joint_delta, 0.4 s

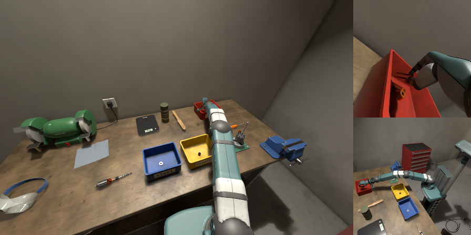R joints 13 69 43 1 -10, 914 -185 983, 47 -21 -86, 87 -6 49, 2, tips 15 37 123, 15 64 125, 7 45 62. Torso joints 635. Base. Camera 25 164 1597, 77 -8 -64, -10 -99 0

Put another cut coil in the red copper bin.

R501526493480500505t500495500i499505500m500500500 B500500500
